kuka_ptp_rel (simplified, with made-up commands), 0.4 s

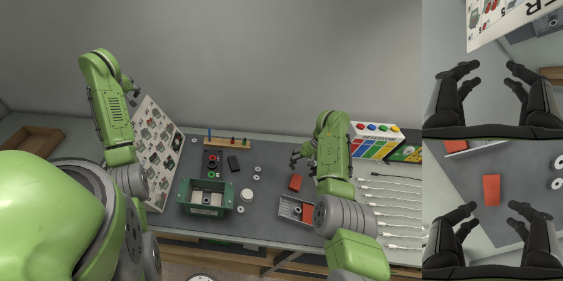R joints -9 46 15 40 135 127 56, 668 -102 906, 0 0 -100, 4 100 0, 55, tips 18 -35 147, 18 35 146, -18 35 147, -18 -36 147. L joints 45 2 81 49 143 114 81, 497 615 1135, 46 45 -77, -88 36 -31, 46, tips 18 31 147, 18 -31 147, -18 -31 147, -18 31 147. Torso joints 711. Base. Camera 105 38 1556, 60 31 -74, 46 -89 0

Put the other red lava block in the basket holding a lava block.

R: PTP_REL {A1 -0.57, A2 -6.21, A3 1.08, A4 4.46, A5 0.18, A6 -1.13, A7 0.70}
R: GRIP(55.0)
L: PTP_REL {A1 -0.02, A2 -0.06, A3 0.05, A4 0.04, A5 -0.04, A6 0.04, A7 -0.01}
L: GRIP(46.1)
